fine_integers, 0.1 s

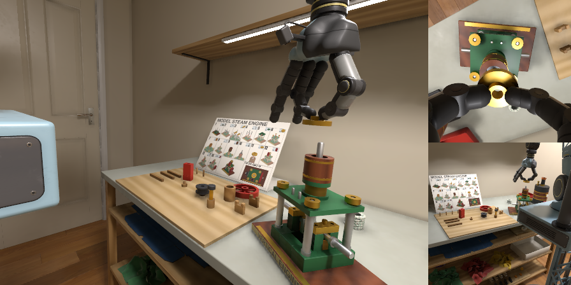R 567 -220 1095, 1 0 -100, 52 85 0, 14, tips 0 -22 158, 30 99 175, 0 16 160, -30 95 176. Camera 132 -349 1096, 73 66 -15, 68 -74 5
56682,-21961,109466,8526,30176,56,1450,0,-2187,15779,3034,9945,17487,0,1593,16043,-3034,9487,17597

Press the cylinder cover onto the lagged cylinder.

57066,-23108,107953,9057,30009,6,37,0,-288,14607,3034,9926,17499,0,-1433,13925,-3034,9475,17601
